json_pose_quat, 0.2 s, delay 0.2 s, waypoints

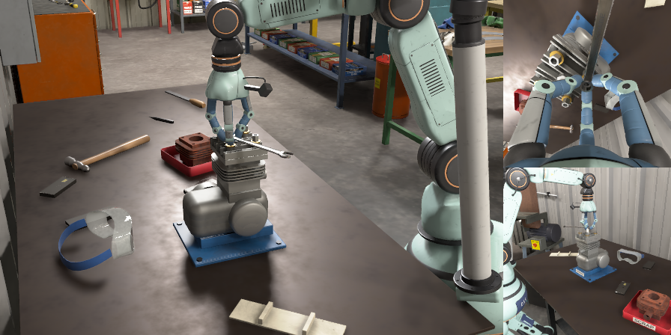R 418 185 269, -1 -3 -100, 63 78 -3, 15, tips 0 -16 146, 14 7 146, -13 7 146. Base. Camera -22 1242 711, 32 -86 -41, -94 -34 0
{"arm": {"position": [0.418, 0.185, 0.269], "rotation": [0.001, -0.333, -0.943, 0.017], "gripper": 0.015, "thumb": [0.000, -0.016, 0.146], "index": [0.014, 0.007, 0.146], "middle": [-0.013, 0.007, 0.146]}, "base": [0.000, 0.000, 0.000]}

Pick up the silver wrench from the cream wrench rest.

{"arm": {"position": [0.418, 0.184, 0.268], "rotation": [0.003, -0.333, -0.943, 0.017], "gripper": 0.000, "thumb": [0.001, 0.000, 0.137], "index": [0.000, -0.007, 0.135], "middle": [-0.005, 0.001, 0.142]}}
